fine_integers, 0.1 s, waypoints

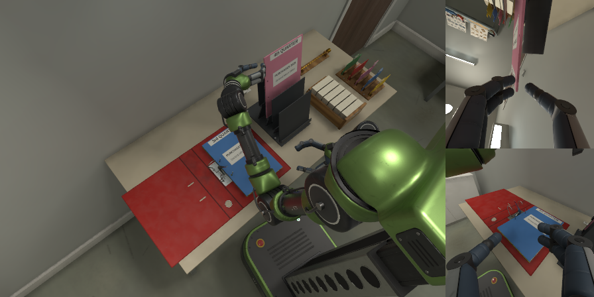R 288 12 979, 53 73 -43, 84 -53 14, 59, tips 0 -39 145, 12 37 147, -12 37 146. L 620 11 1132, 28 -95 -12, 90 30 -30, 16, tips 0 17 146, 12 -16 146, -12 -16 147. Base. Camera 56 538 1922, 38 -28 -88, -50 -86 5
28829,1217,97939,-20098,-12310,-13722,5928,0,-3896,14532,1152,3736,14676,-1151,3747,14638,62010,1073,113178,8672,16255,-11615,1595,0,1716,14569,1151,-1575,14649,-1151,-1602,14664,0,0,0

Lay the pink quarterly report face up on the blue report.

28779,1258,97955,-20081,-12312,-13718,6005,0,-3967,14509,1151,3713,14661,-1152,3736,14637,62456,-1330,113202,8671,16250,-11616,1571,0,1708,14572,1152,-1609,14660,-1151,-1554,14696,-23,-1,1
